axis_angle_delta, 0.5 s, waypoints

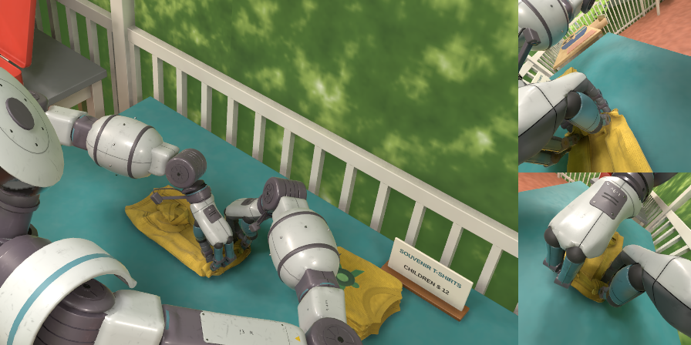R 682 -62 46, 0 -5 -100, 6 100 -5, 1, tips 23 50 151, 29 72 154, 6 70 154. L 583 -52 47, -1 -4 -100, 6 100 -4, 0, tips 23 -51 151, 30 -70 154, 6 -69 153. Base. Camera -318 -859 1414, 60 45 -66, 65 -76 6

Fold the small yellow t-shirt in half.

right position: 0.2 3.0 3.4; rotation: -0.99 0.02 0.15 3.7; gripper: 0.0; thumb: 0.1 1.8 -0.7; index: 0.0 -1.5 -0.5; middle: 0.0 -0.6 -0.2
left position: 0.3 2.9 3.5; rotation: -0.99 0.01 0.16 3.4; thumb: 0.1 -1.9 -0.7; index: -0.1 1.7 -0.7; middle: 0.0 0.7 -0.3
base: 0.0 0.0 0.0
